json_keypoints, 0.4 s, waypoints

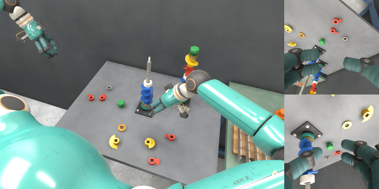R 462 -56 184, 0 53 -85, -95 26 16, 29, tips 0 -23 145, 12 23 146, -12 23 146. L 404 419 279, 22 -45 -87, 71 69 -18, 32, tips 0 25 130, 12 -24 131, -12 -24 130. Base. Camera 16 -261 763, 59 36 -72, 55 -84 3
{"right": {"points": [462.5, -118.7, 286.3, 485.4, -62.0, 180.2, 438.7, -49.4, 188.2], "thumb": [0.0, -23.2, 144.8], "index": [11.5, 22.8, 146.0], "middle": [-11.5, 22.8, 146.0]}, "left": {"points": [378.0, 472.7, 382.8, 422.5, 436.9, 274.0, 385.6, 401.0, 283.3], "thumb": [0.0, 25.1, 129.5], "index": [11.5, -24.1, 130.7], "middle": [-11.5, -24.4, 130.4]}, "base": [0.0, 0.0, 0.000]}

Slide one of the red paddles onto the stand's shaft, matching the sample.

{"right": {"points": [389.3, -170.9, 171.6, 384.4, -108.7, 66.2, 337.0, -118.3, 74.1], "thumb": [0.0, -24.3, 145.8], "index": [11.5, 22.8, 147.0], "middle": [-11.5, 22.8, 147.0]}, "left": {"points": [378.0, 472.7, 382.9, 422.7, 437.2, 274.0, 385.4, 401.0, 283.4], "thumb": [0.0, 25.1, 129.6], "index": [11.5, -24.2, 130.6], "middle": [-11.5, -24.5, 130.3]}, "base": [-0.1, 0.0, 0.000]}
